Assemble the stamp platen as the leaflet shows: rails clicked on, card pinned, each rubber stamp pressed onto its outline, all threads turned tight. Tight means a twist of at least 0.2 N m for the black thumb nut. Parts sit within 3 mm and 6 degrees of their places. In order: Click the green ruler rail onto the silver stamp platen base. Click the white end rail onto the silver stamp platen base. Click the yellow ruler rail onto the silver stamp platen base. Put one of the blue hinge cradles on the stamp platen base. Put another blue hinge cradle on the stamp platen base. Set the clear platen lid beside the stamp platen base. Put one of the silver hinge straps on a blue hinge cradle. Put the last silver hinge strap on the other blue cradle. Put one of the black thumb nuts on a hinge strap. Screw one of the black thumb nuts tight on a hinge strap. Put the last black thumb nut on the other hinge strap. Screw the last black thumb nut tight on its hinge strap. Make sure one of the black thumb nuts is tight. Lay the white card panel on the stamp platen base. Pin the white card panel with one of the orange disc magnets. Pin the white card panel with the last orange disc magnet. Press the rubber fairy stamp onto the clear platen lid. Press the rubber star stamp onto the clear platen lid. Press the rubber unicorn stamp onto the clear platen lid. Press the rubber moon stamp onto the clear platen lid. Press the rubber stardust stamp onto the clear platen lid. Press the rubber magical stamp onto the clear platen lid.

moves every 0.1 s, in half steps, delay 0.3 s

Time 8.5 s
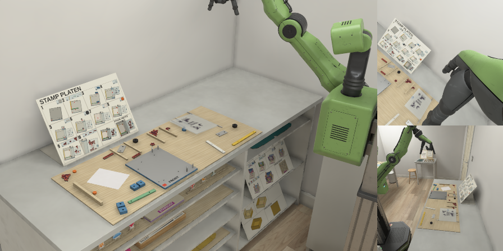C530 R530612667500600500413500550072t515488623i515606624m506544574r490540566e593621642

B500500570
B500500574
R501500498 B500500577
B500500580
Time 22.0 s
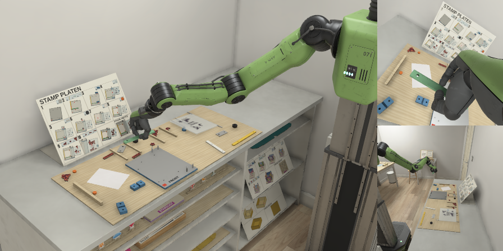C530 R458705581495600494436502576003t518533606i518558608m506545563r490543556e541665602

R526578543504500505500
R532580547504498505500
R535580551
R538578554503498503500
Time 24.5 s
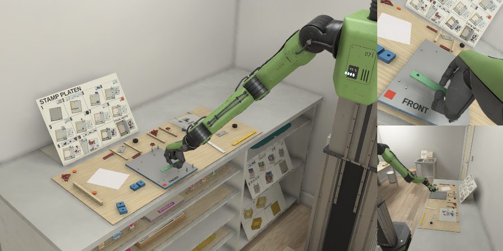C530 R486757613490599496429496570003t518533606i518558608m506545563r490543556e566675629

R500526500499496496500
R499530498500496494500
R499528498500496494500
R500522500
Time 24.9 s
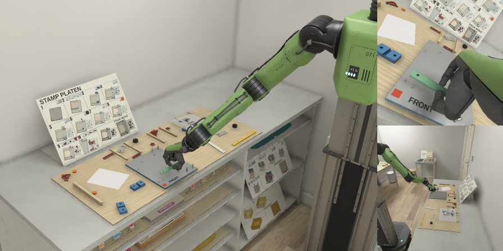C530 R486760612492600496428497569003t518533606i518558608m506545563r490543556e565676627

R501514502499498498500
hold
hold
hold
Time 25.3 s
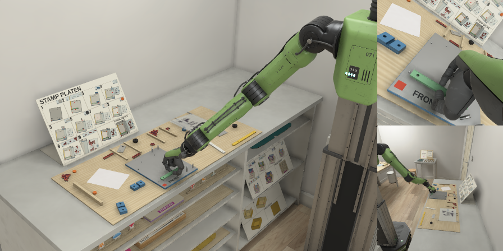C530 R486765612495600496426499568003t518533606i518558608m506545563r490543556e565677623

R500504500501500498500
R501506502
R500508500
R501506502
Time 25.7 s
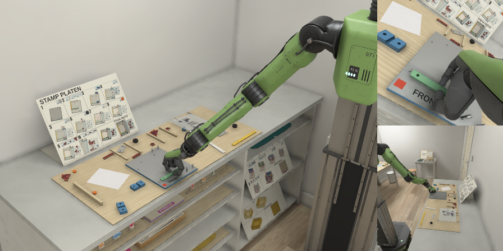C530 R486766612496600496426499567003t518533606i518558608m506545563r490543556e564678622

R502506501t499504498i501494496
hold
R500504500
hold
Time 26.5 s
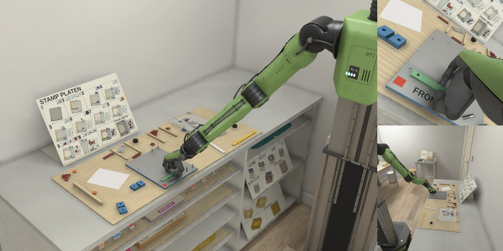C530 R486767613497600496426500567003t518534606i518559607m506545563r490543556e564678621

Rt501515493i503484490m500500502r500500501
Rt503523486i506477483
R500502500t503525484i505476481m500501500
R500506500i505475481m500500499r500500499
R500508500
R500510500499500498500t503525484m500500499
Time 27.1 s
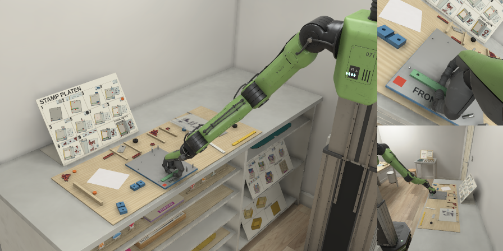C530 R486767613497600496426500567002t518534606i518559608m506545564r490543557e564678620

R500512500
R501514502
R501516502t503526483
R501518502
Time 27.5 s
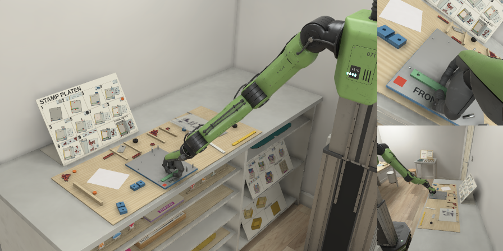C530 R486768613497600496426500567003t518534606i518559608m506545563r490543556e564678620

hold
hold
R500512500499500498500t502520488i504480488
R502508499t500507497i501492497
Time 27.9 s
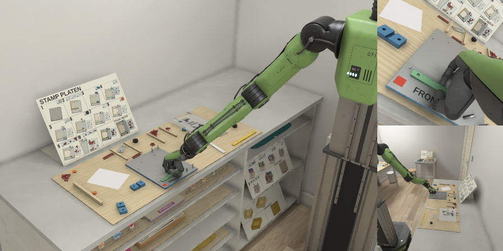C530 R486768613497600496426501567003t518534606i519559608m506545563r490543556e563678619

R502504499t500499500i500501500
R502502499t500498500i500502500
R502500499502500499500t500496501i500504500
Rt500496500
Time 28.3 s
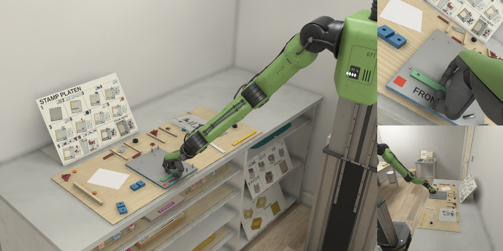C530 R486768613497600496426500567003t518534606i518559608m506545563r490543556e564678620

R500496500t500498500i499503500
R500488500
R498472501503500503500m500499503r500499503
R500464500503500503500i500501500m500500506r500499505
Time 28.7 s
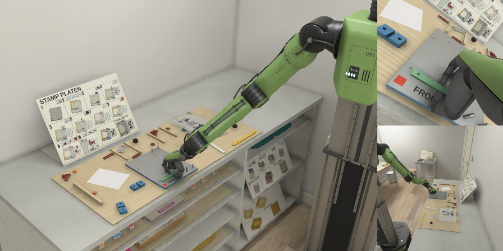C530 R486768613497600496426500567009t518530606i518563608m506545563r490543556e564678621

R502474499503502503500m500500506r500499505
Rm500500506r500499506
R499500498500500500500t500499500m500499505r500499505
Rm500499504
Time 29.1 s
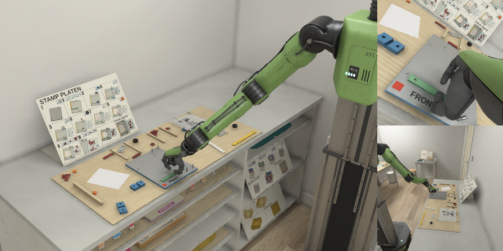C530 R486762613495600498426497568009t518530606i518564607m506545568r490541560e565676625

Rr500500502
hold
R502486499501500502500
R502464499504502505500
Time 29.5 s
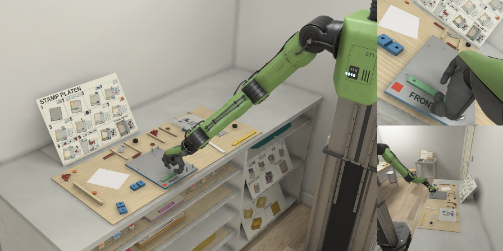C530 R486762613495600498426497568009t518529606i518565608m506543574r490541566e565676625

R512464497503514503500
R526484491498528501500
R537502485496538499500
R543510482496546499500
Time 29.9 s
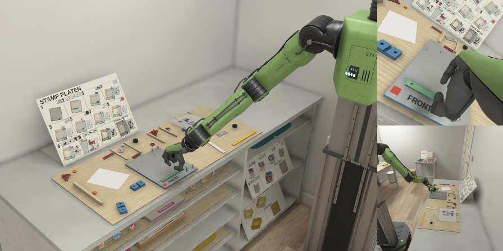C530 R487756613492600500429495571009t518529606i518565608m506543574r490541566e565675628

R545510477497548497500
R549508476499548498500
R551506475499548498500
R551504473501546498500
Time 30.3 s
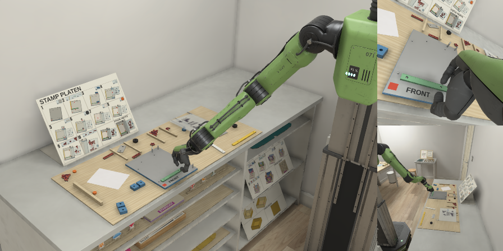C530 R496757609493600499456497590009t518529606i518565608m506543574r490541566e567679623

R545500475503538497500
R538498479504530499500
R525498485502520499500
hold
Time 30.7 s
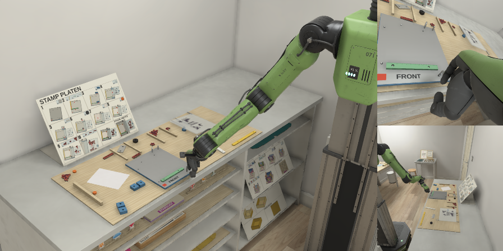C530 R507758604494600502487497599009t518529606i518565608m506543574r490541566e569683616

hold
hold
B501500499
B506500493
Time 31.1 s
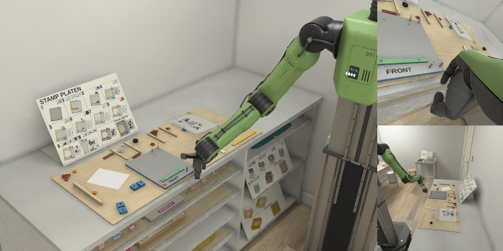C530 R510758602495600504496496600009t518529606i518565608m506543574r490541566e570684614

B515500480
B526499465
R498502499502502499500 B536498452
B545498443
B551497436
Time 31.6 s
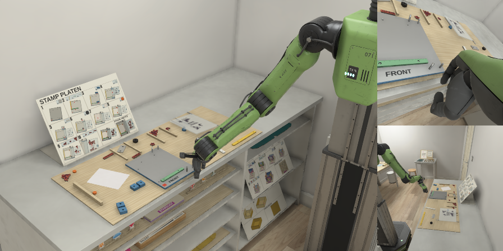C530 R509757604495600504500496600009t518529606i518565608m506543574r490541566e568684614

R498502501 B555496429
R501502502 B556496427
B556496429
B553497432
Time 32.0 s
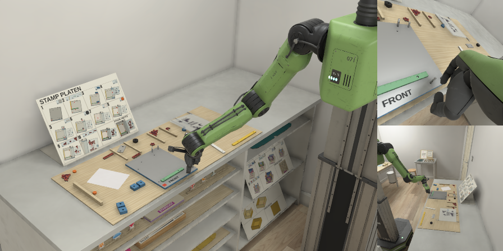C530 R502758615496600505519495598009t518529606i518565608m506543574r490541566e561684614

B548497439
B541498448
B532498459
R502498499 B521499473
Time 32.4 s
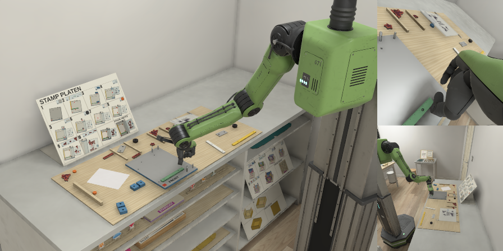C530 R496758629497600506539495592009t518529606i518565608m506543574r490541566e555684615

R502498499 B510499488
hold
hold
hold
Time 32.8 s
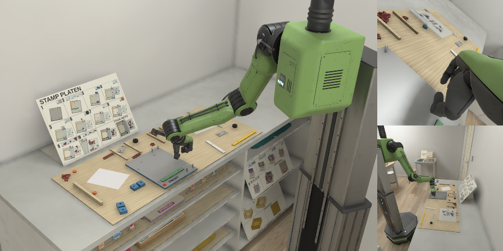C530 R494758636498600506549496587009t518529606i518565608m506543574r490541566e551684615

hold
hold
R500500500500500500500 B500500498
B500500489
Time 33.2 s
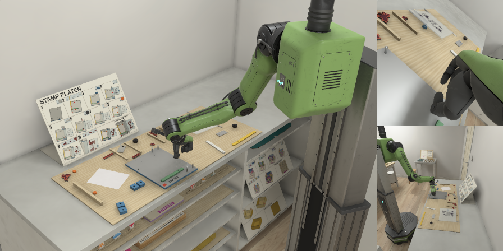C530 R494758636498600506549496587009t518529606i518565608m506543574r490541566e551684615

B500500473
B500500456
B500500443
R502502501 B500500435
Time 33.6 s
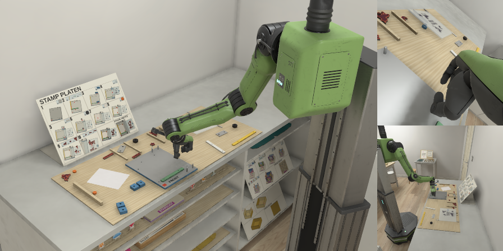C530 R496758638498600506551496586009t518529606i518565608m506543574r490541566e554684617

B500500432
R502500499 B500500434
B500500441
B500500452
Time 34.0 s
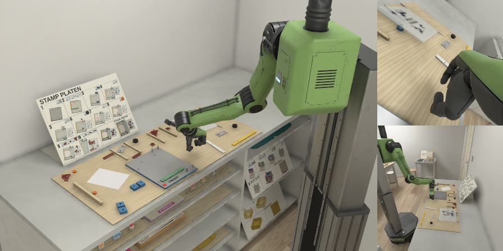C530 R515758655499600507565496576009t518529606i518565608m506543574r490541566e569684624

B499500466
R498498499 B499500483
hold
R498498499
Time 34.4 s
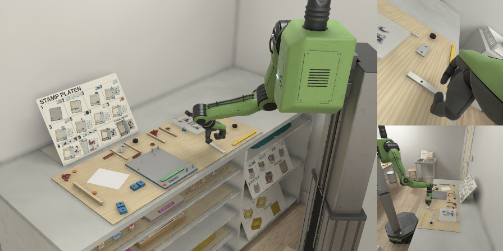C530 R535758667500600507577496564009t518529606i518565608m506543574r490541566e582684627

hold
hold
hold
R496516501498502501500
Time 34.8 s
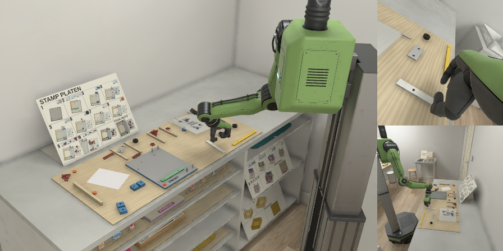C530 R537758668500600507578496562009t518529606i518565608m506543574r490541566e582684628

R492532502496504501500
R490538503494504502500
R490536503494502502500
R496532501494502500500
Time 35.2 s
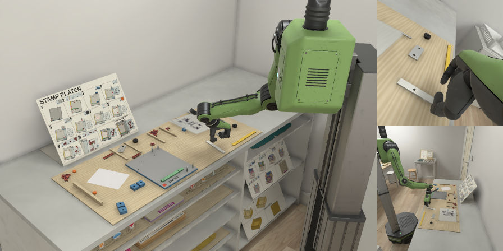C530 R536760668500600505579497562009t518529606i518565608m506543574r490541566e579684627

R501526502
R501518502496500499500
R500512500
hold
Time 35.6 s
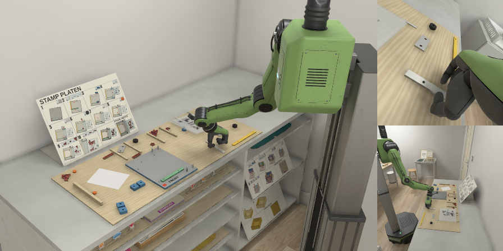C530 R535768668500600501580499560009t518529606i518565608m506543574r490541566e573684625

hold
hold
hold
hold
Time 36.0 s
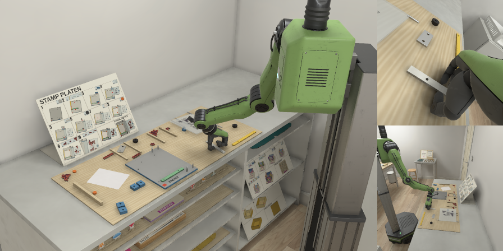C530 R535770669500600500580500560010t518529606i518565607m506543574r490541566e571684625

Rt500505500i501495500
hold
Ri500495500
Ri500495500
Rt500498500i500499500
Rt500500498i500498498m500500499r500500499
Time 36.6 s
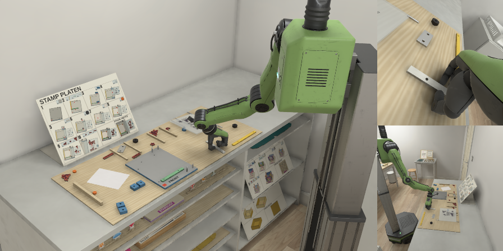C530 R535770669500600500580500560003t518534606i518560608m506543574r490541566e572684625

Rt500503497i501496497m500500497r500500497
hold
Rt501505499i501496499m500500497r500500497
Rt500504499i501495499m500500497r500500497
Ri501495498m500500497
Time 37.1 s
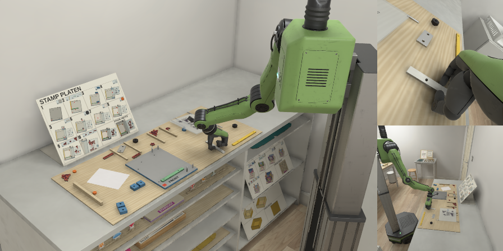C530 R535770669500600500580500560002t518534605i518559607m506544571r490541563e572684625

Rt500505498i501494498m500500497r500500497
hold
R500488500502500499500m500500497r500501497
R498468499504498501500
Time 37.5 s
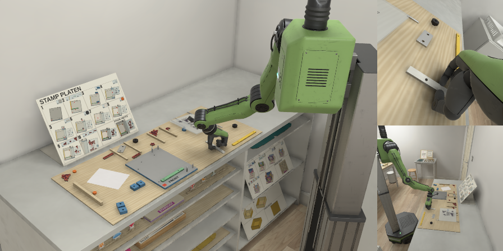C530 R535770669500600500580500560002t518534606i519559608m507544568r490541561e571684625

R496444499506494500500m500500497r500501498
R494428500508488500500
R482442503502478501500
R465476508492464502500m500501499r500501499
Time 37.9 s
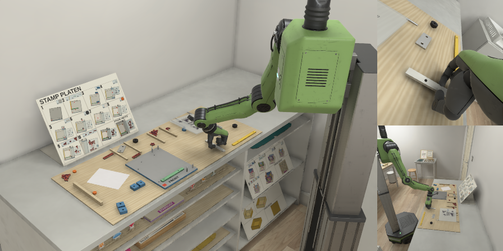C530 R534765668500600502579499561002t518534606i519558608m507544565r490542557e576684626

R449502512488456501500
R446510513486454502500
R446510513488452503500
R449510512490452503500
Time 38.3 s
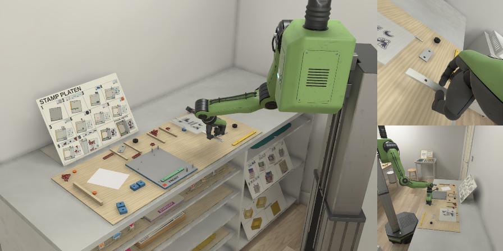C530 R528756670498600499561502579003t518534606i519558608m507544563r490543556e579683629

R449506512495452504500
R451504511497452503500
R451502511499450502500
R451500511501450502500
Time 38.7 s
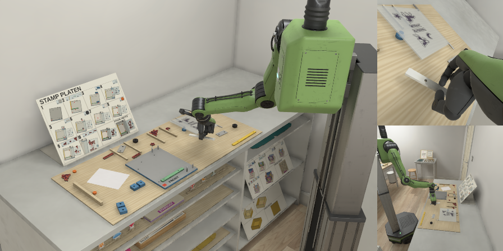C530 R517758672499600491534508594003t518534606i519558608m507545563r490543556e575682630

R454498513502452501500
R454496513504452501500
R456494514508452500500
R458494514508454500500
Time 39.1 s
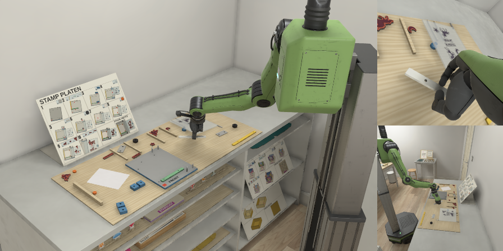C530 R507759675501600491497510600003t518534606i519558608m507545563r490543556e572681630

R463492510509462502500
R473494507509470502500
R483494507506480500500
hold
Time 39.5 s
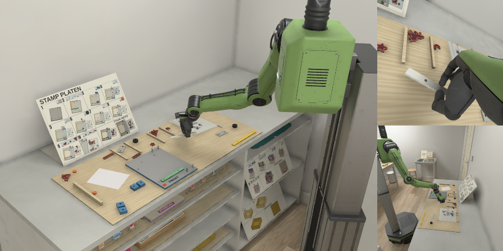C530 R498758678504600497463504593003t518534606i519558608m507545563r490543556e569680630

hold
R500500500
hold
hold
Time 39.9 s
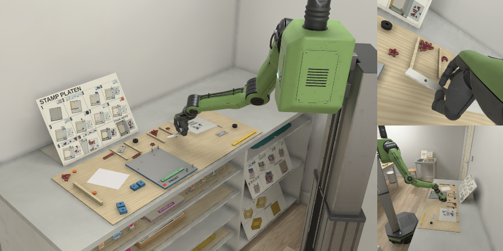C530 R495757679504600501452501588003t518534606i519558608m507545563r490543556e568680631

B500500504
Rt501504498i501494496 B500500517
B500500536
R497500497 B500500552
R495498495 B500500561
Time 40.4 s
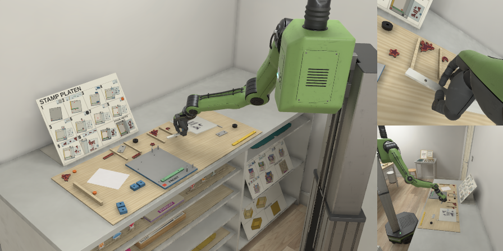C530 R492757677504600501451501587003t518534606i519558608m507545563r490543556e566680630

R497498497 B500500563
B500500559
B500500549
B500500533
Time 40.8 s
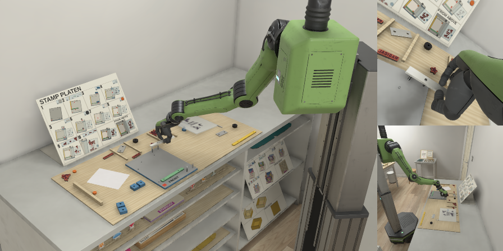C530 R470757656504600501437501577003t519533606i519558608m507545563r490543556e551680623

R502500501 B500500515
R503500503
hold
hold
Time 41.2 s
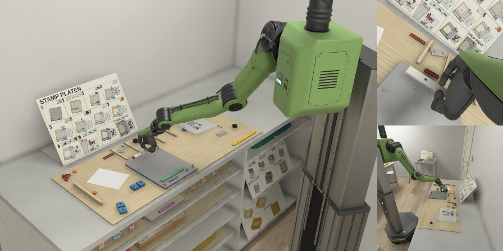C530 R458757642504600502429501570003t519533606i519558608m507545563r490543556e543680618

hold
hold
R499512498499498498500
R499526498498496499500
